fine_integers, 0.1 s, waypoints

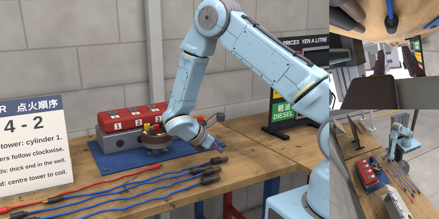R 120 -401 68, -76 5 -64, -7 -100 0, 37. Base. Camera 615 355 489, -36 -89 -29, -92 38 -4
12030,-40141,6834,-28215,1015,13166,3667,0,0,0

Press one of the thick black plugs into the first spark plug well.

12085,-40839,4114,-27944,1934,13035,3667,29,8,0
